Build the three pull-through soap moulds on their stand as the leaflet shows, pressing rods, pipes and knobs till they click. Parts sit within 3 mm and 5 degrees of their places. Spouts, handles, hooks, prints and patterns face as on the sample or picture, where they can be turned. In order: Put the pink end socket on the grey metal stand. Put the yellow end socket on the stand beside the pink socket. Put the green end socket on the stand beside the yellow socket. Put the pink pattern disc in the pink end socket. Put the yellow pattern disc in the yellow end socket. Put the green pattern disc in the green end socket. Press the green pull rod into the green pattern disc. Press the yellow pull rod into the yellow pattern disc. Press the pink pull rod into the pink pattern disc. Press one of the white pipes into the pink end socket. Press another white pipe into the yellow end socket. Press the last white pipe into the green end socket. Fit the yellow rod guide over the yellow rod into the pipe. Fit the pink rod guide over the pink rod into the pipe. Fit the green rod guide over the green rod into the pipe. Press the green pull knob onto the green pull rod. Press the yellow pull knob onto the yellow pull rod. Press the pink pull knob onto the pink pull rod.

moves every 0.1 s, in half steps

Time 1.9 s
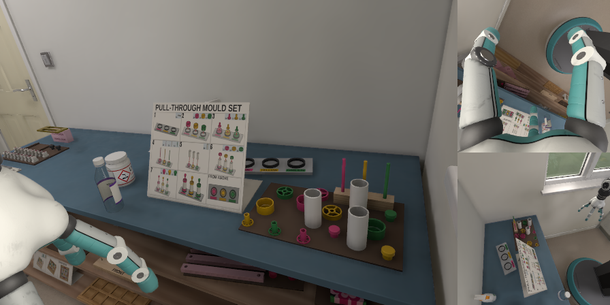C526 R456560290500600500427500568158t500410647i585472647m553573647r447573647l415472647e400413306

R498498500
R495494509t500504500i496501500m498497500r502497500l504501500
R491488523500502500500t500507500i493502500m496494500r504494500l507502500
R484478542500506500500t500510500i491503500m494492500r506492500l509503500
R475468561500512500500t500510500i491503500m494492500r506492500l509503500
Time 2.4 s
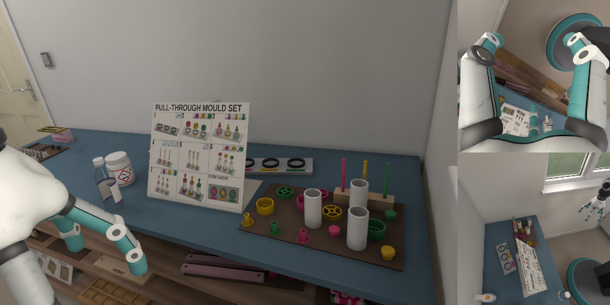C526 R453556297500600500429500571145t500419647i577475647m547565647r453565647l423475647e398411309

R469462574500516500500t500508500i490503500m494492500r506492500l510503500
R468458582500518500500t500506500i490503500m494492500r506492500l510503500
R468456584500520500500t500505500i490504500m494491500r506491500l510504500
R468456584502522500500t500506500i491503500m494492500r506492500l509503500
R466458584502522500500t500507500i496501500m498497500r502497500l504501500
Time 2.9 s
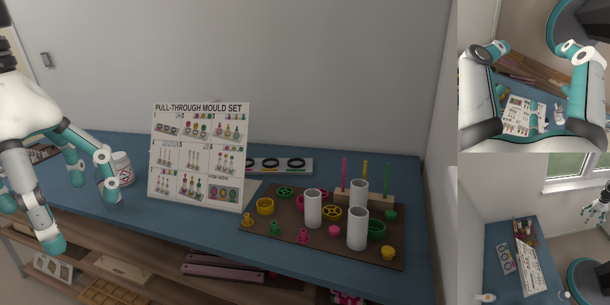C526 R445545319500600500444500583117t500430647i562480647m538553647r462553647l438480647e385402320

R468458582502520500500t500508500i497501500m498497500r502497500l503501500
R468456582502520500500t500501500i493502500m496494500r504494500l507502500
R468458580502518500500t500512500i475508497m485479497r515479497l525508497
R472464571502514502500t500499500i500500499m500500499r500500499l500500499
R479470558502510502500t500500499i507498500m504506500r496506500l493498500
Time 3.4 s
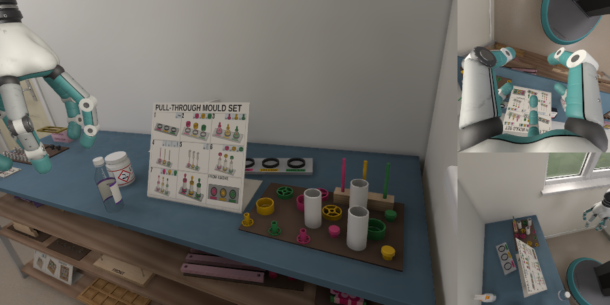C526 R437535341500600500458500591097t500438647i551483646m532543646r468543646l449483646e370397326

R487480536
hold
hold
R500500498500500500500
hold
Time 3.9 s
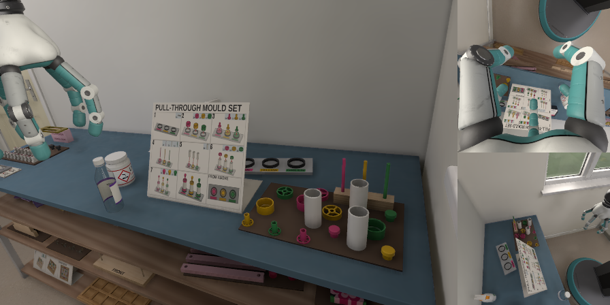C526 R435533344500600500459500591109t500437646i559481647m537551647r463551647l441481647e368396327

hold
R500498498
B502498500
B507493500
B514486500
B522479500
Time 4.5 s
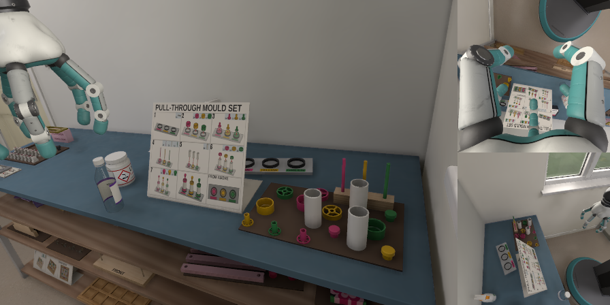C526 R439533344500600500459500591109t500437646i560481647m537551647r463551647l440481647e372396327

B529472500
B534466500
B538462500
B542458500
B546455500
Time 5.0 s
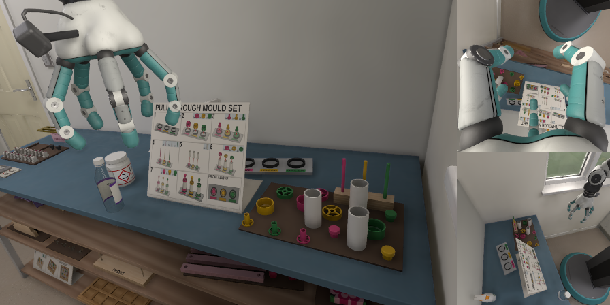C526 R466533345500600500459500591109t500437646i560481647m537551647r463551647l440481647e399396328

B548453500
B548453500
B548453500
B547454500
B544456500
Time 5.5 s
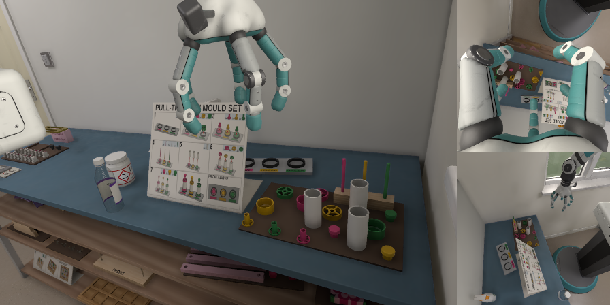C526 R503533347500600500459500591109t500437646i560481647m537551647r463551647l440481647e435396330

B540460500
B536464500
B531470500
B525476500
B519482500
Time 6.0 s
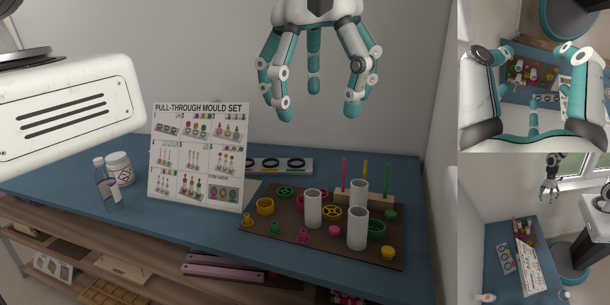C526 R530533347500600500459500591109t500437646i560481647m537551647r463551647l440481647e461396330

B512488500
hold
hold
hold
hold
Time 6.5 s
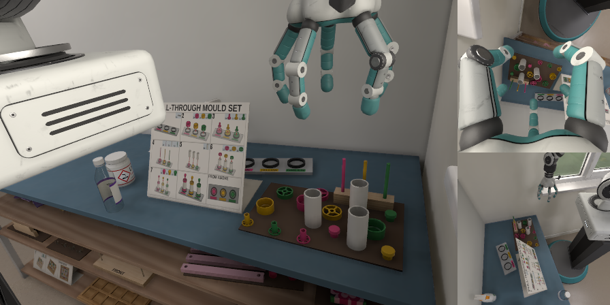C526 R533533347500600500459500591109t500437646i560481647m537551647r463551647l440481647e466396331

hold
hold
hold
hold
hold
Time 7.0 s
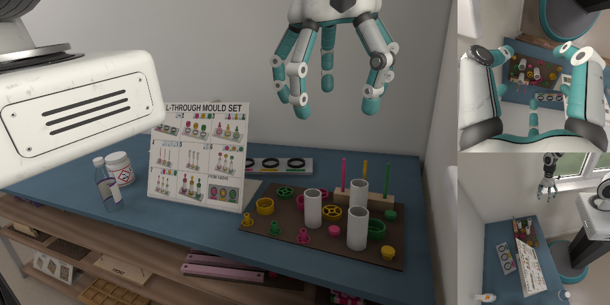C526 R534533348500600500459500591109t500437646i560481647m537551647r463551647l440481647e466396331

R500508498e500508500
R500522498e500522500
R498534500e500536500
R498544500e504542501
R498552500e510544501
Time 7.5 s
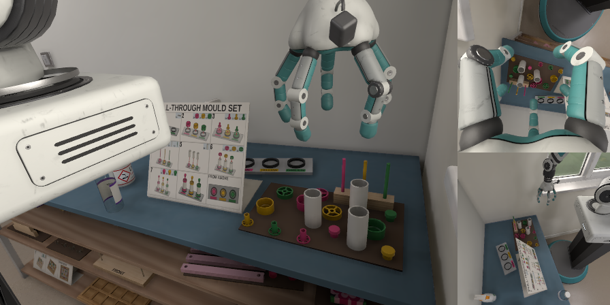C526 R534542348500600500459500591109t500437646i560481647m537551647r463551647l440481647e467403331

R500546498e506542501
R500538498e500540500
R500536498e498540500
R498538500e498540500
R498540500e500540500
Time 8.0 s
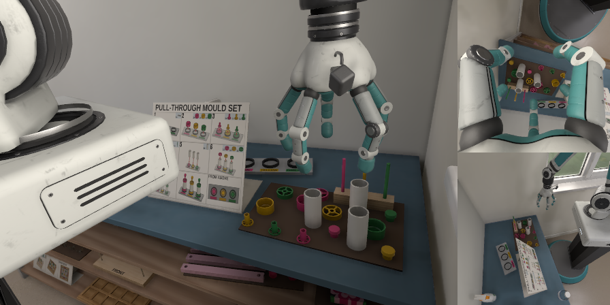C526 R534553348500600500459500591109t500437646i560481647m537551647r463551647l440481647e467414331

R498538498e500540500
R500536498e498540500
R500526498e488538496
R500512500e490524499
hold
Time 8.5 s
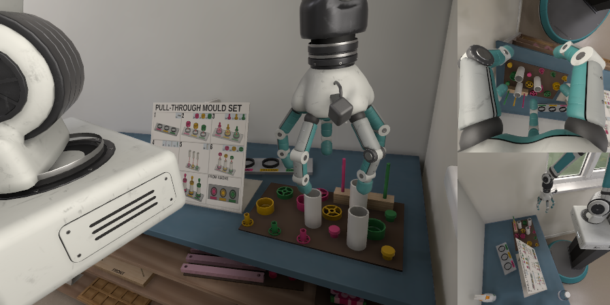C526 R534560348500600500459500591109t500437646i560481647m537551647r463551647l440481647e466424331

hold
hold
hold
R500508512t500502500i499500500m499499500r501499500l501500500
R502520531t500506500i496501500m497496500r503496500l504501500
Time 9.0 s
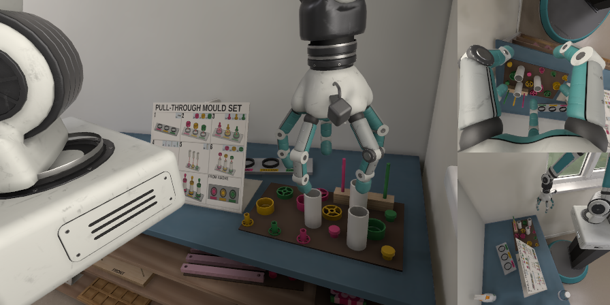C526 R534562350500600500459500591108t500438646i559481647m536550647r464550647l441481647e467424331

R502532553500498500500t500509500i493503500m495494500r505494500l507503500
R504542569500496500500t500510500i490503500m494492500r506492500l510503500
R507550580500494500500t500511500i489504500m494491500r506491500l511504500
R508552586502494500500t500511500i489504500m493491500r507491500l511504500
R505554588502494500500t500511500i489504500m493490500r507490500l511504500
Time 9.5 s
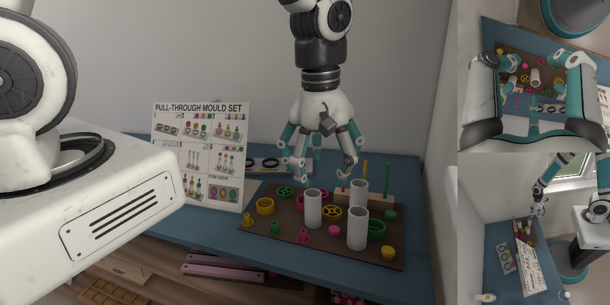C526 R536574371499600499455500589078t500454646i545486647m528538647r472538647l455486647e479430342

R506554586502494498500t500511500i489504500m493490500r507490500l511504500
R506552586502494498500t500504500i494502499m497495499r503495499l506502499
R506550586502494500500t500514496i480506493m488483493r512483493l520506493
R506552586502494500500t500501500i498500500m499498500r501498500l502500500
R506552586t500504499i495501499m497496499r503496499l505501499
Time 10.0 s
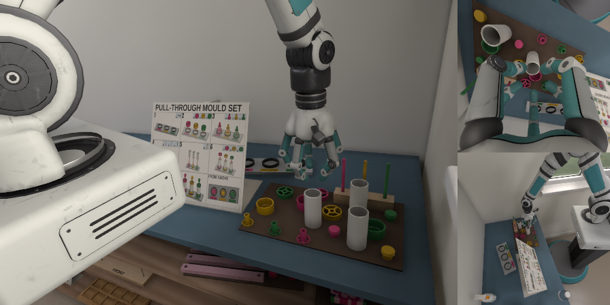C526 R537589395500600499450500587049t500466645i530490645m519525645r481525645l470490645e491441358

R505548579502496498500t500496502i506498503m504505503r496505503l494498503
R504544571
R503534551500498500500
R504522531500498500500
R502512516
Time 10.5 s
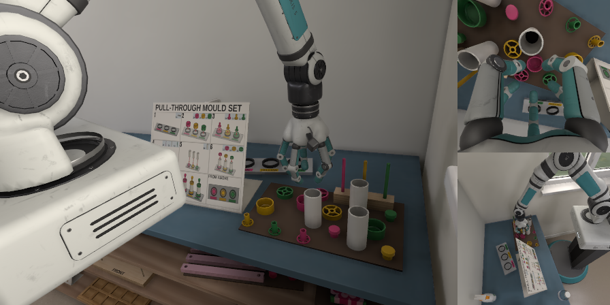C526 R538599410500600499448501586056t500464646i534489646m521529646r479529646l466489646e495452371

R501508508
hold
R500500500
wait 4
R499496496
hold
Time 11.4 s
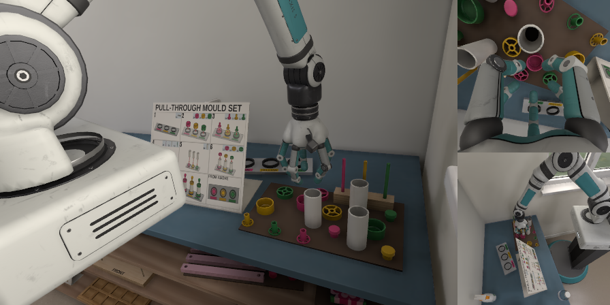C526 R538600411500600500448500586056t500464646i534489646m521529646r479529646l466489646e496453372

hold
hold
R498522500
R496546499502500500500
R496566499
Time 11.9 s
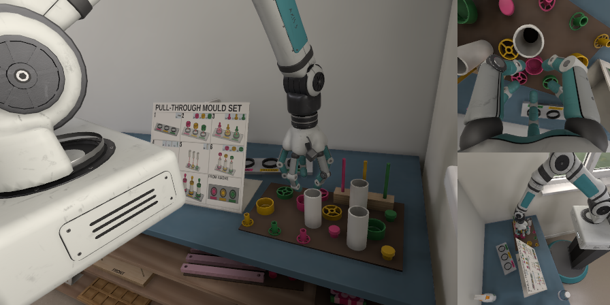C526 R538607411500600500448500586056t500464646i534489646m521529646r479529646l466489646e498456373

R500572500
R500560498
R498540498
R498524498
R498514498
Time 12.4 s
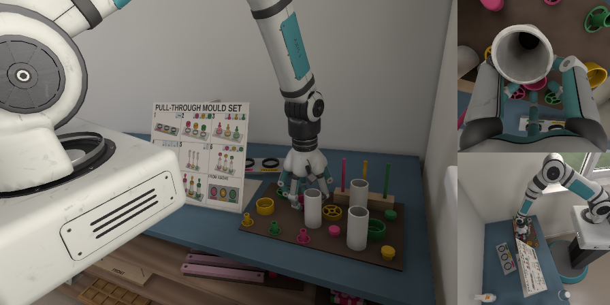C526 R538620411500600500448500586056t500464646i534489646m521529646r479529646l466489646e503466378

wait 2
R500498498
hold
Rt500501500i499501500m499499500r501499500l501501500
Rt500505500i496502500m497496500r503496500l504502500
hold
Rt500505500i495501500m497496500r503496500l505501500
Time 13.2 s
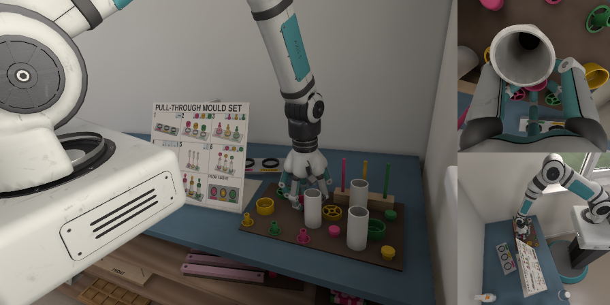C526 R538620411500600500448500586048t500468646i531490647m519526647r481526647l469490647e503467378

Rt500505500i495501500m497496500r503496500l505501500
Rt500504500i495501500m497496500r503496500l505501500
Rt500501499i498501499m498498499r502498499l502501499
Rt500504498i494502497m495494497r505494497l506502497
Rt500507496i490503495m493491494r507491494l510503495
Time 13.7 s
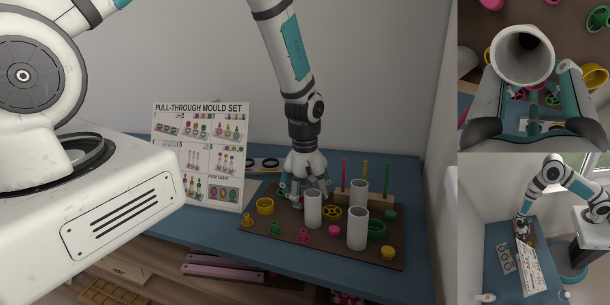C526 R538620411500600500448500586042t500471646i528491646m518523647r482523647l472491646e503467378

Rt500508497m492491495r508491495
R500496498r507491495
R500480500m493492496l509504496
R499462504
R502450527500494500500
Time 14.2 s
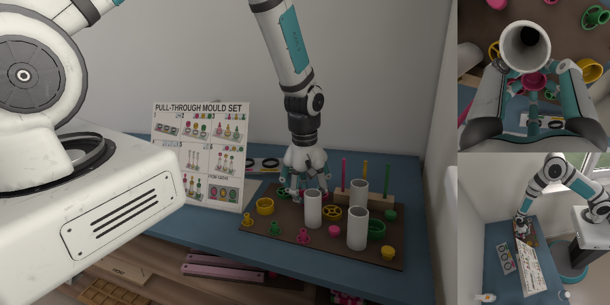C526 R538615412500600500448500585041t500472646i527491646m518523646r482523646l473491646e501464377

R505450551500488500500
R505460579500482500500
R502474595500476500500
R494480600500470500500
R486480599500466500500
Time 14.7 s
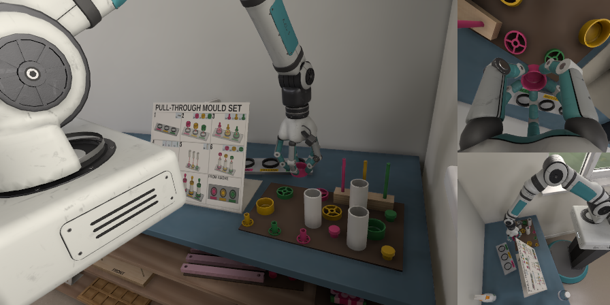C526 R538606436500600500430500572041t500472646i527491646m517523646r482523646l473491646e496465384

R474480595500464500500
R467480590502464500500
R457480585502464500500
R448480579502464500500
R437480574500464500500
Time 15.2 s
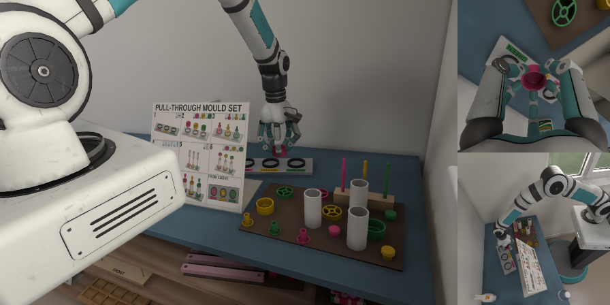C526 R526601460500600500410500544041t500472646i527491646m517523646r482523646l473491646e488471393

R429480571500466500500
R422480563502468500500
R419484555502470502500
R423498545502476502500
R433518533500484500500
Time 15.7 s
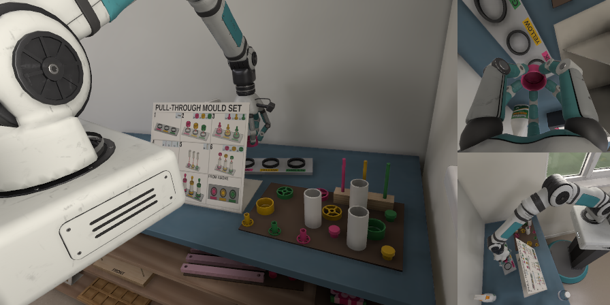C526 R505599476500600500402500518041t500472646i527491646m517523646r482523646l473491646e477473400

R457528518500492500500
R481530507502496500500
R496522499
R498512498
R500504498
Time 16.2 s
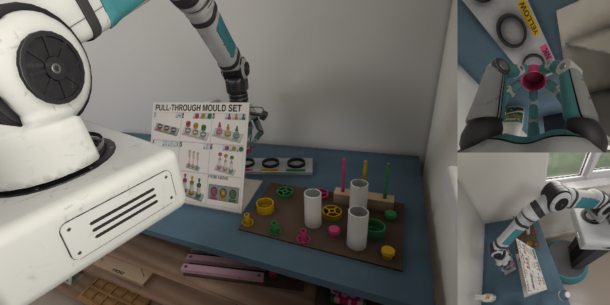C526 R501606478500600500401500515041t500472646i527491646m517523646r482523646l473491646e474478403

hold
R500498498
hold
R500500498
R498514498
R498528500
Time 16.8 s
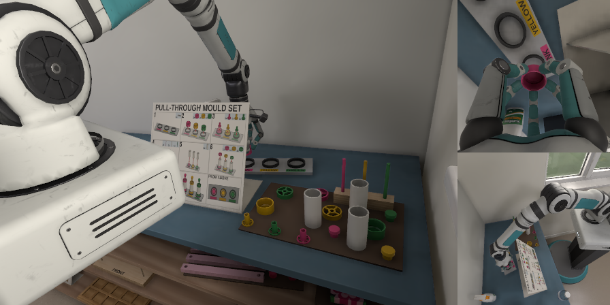C526 R501608478500600500401500515041t500472646i527491646m517523646r482523646l473491646e474479404

R500530500i491504496r508492496l510503496
R500524498
R500516498
R500508498
R500502498
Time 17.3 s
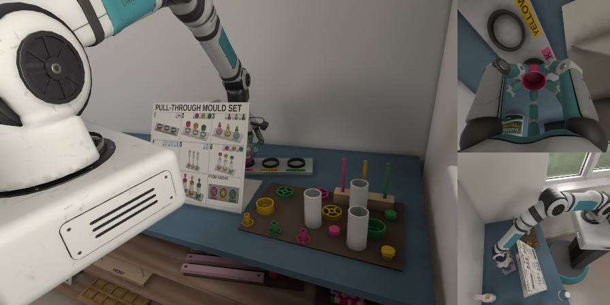C526 R501614478500600500401500515041t500472646i527491646m518523646r483523646l473491646e475484405

hold
hold
hold
R498510498
R498520498
R500520498
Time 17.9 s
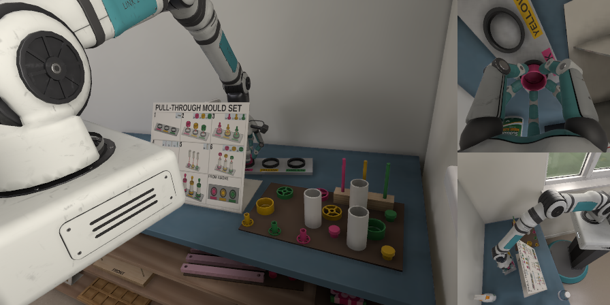C526 R501617478500600500401500515041t500472646i527491646m518523646r483523646l473491646e475486406

R500514498
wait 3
Rt500504498i495502498m496496498r504496498l505501498
R501498496t500499500i499500500m500499500r500499500l501500500
Ri501500500m500501500r500501500l499500500
Rm500501500r500501500
Rt500499500i501500500m500501500r500501500l499500500
R498494498i501500500m501501500r499501500
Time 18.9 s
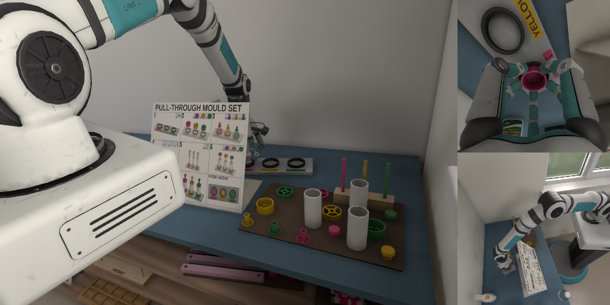C526 R501618478500600500401500515045t500470646i529491646m519525646r481525646l471491646e475487406

R500478498t500495500i505498500m503504500r497504500l495498500
R505462497t500494500i505498500m503504500r497505500l494498500
R526448490500502500500m502504500
R549446483500504500500r499502500
R575464472500508500500i501500500
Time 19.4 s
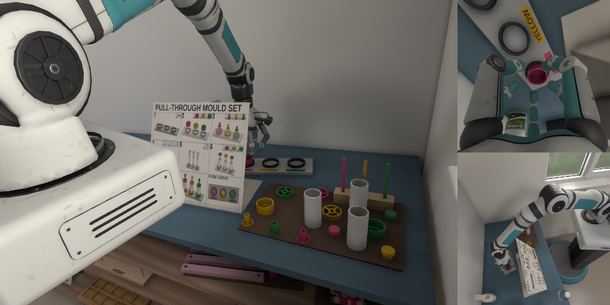C526 R507608477500600500401500517056t500464646i534489646m521529646r478529647l466489646e477480403

R592488465500512500500
R599502458500514500500
R598502452500516500500
R591500443500516500500
R582500433500518500500
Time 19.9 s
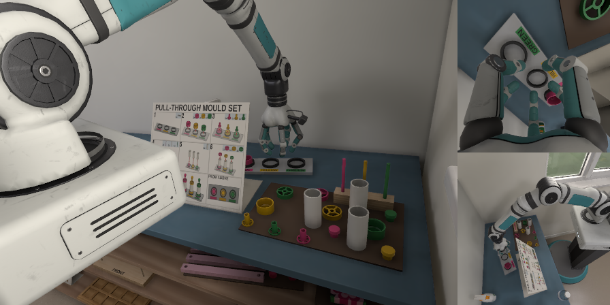C526 R532608465499600500405499530057t500464646i534489646m521530646r478530647l465489646e490481397

R566502419500518500500
R548502408500518498500
R515500399500520498500
R482500398498520500500
R455502405498518500500
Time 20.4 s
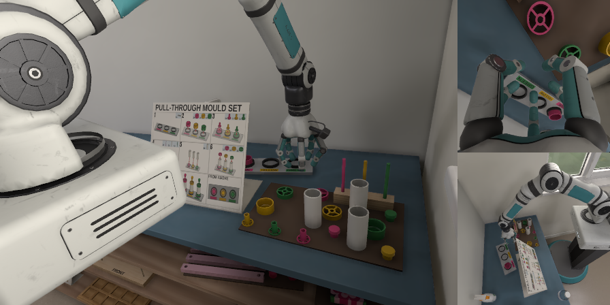C526 R541609440500600500412500547057t500464646i534489646m521530646r478530647l465489646e497471387

R438502412500516500500
R427500419500516500500
R422502426498516500500
R421502434498514500500
R425502443500510502500
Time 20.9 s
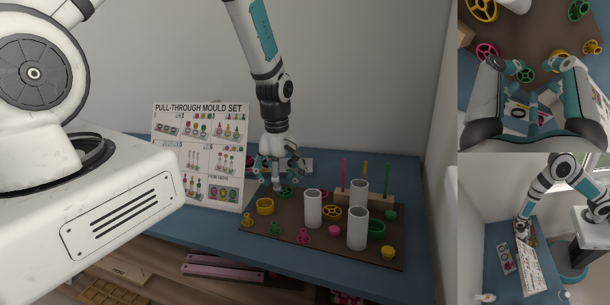C526 R521609419501600500420500559057t500464646i534489646m521530646r478530647l465489646e490457381

R442500455500508502500
R462500472
R476500484
R487500490
R495498493500502500500
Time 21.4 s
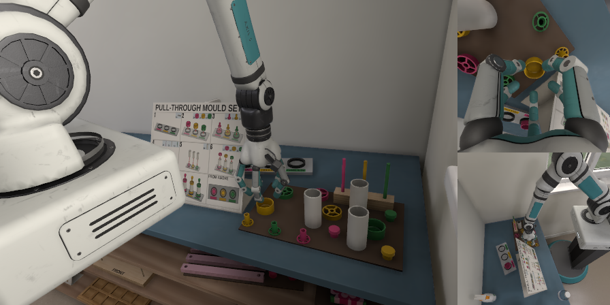C526 R511610412500600500422500562057t500464646i534489646m521530646r478530647l465489646e487453380

hold
hold
hold
R500520498
R500540498
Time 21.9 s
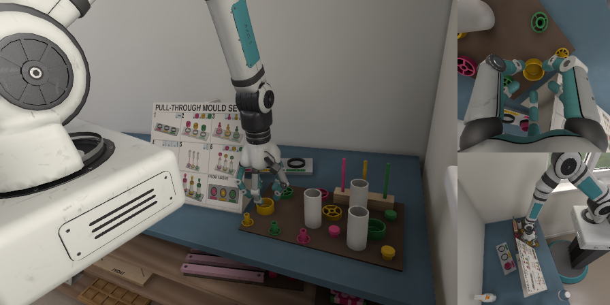C526 R511613412500600500422500563057t500464646i534489646m521530646r478530647l465489646e488455381

R500542498
R500534498
R498522498
R500512498
hold
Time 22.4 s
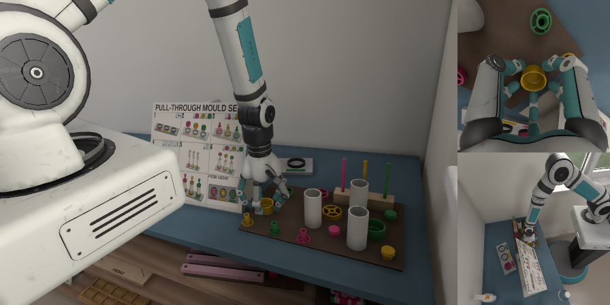C526 R511620412500600500422500563057t500464646i534489646m521530646r478530647l465489646e490461385

R500500498
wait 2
Rt500502500i498501500m498497500r502497500l502501500
Rt500506500i494502500m496495500r503496500l506502500
Rt500509500i491503500m497496500l509503500
Rt500504500i496501500m497496500r503496500l504501500
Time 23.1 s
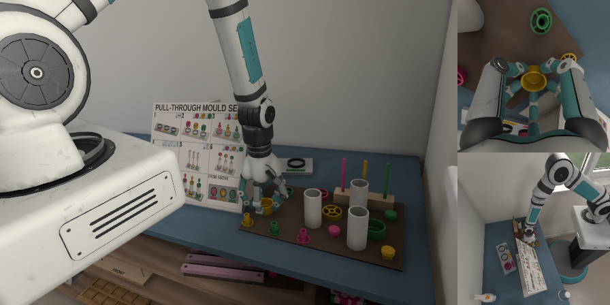C526 R511620412500600500422500563046t500471646i528491646m518526647r481526647l471491646e490461385

Rt500504500i496501500m497496500r503496500l504501500
Rt500500501i500499500m499498500r501500500l501500500
Rt500503499i495502498m497496498r503496498l505502498
Rt500506497i491503496m495493496r506492496l509504496
Rt500509496i488504495m493490495r507490495l512504495
Rm493491495
R500490498t500507497
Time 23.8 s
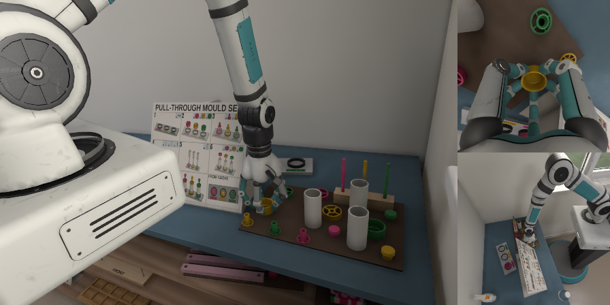C526 R511620412500600500422500563042t500472646i526491646m517524646r482524646l473491646e490461385

R500472498
R514456502
R537448511
R559454525
R577466540
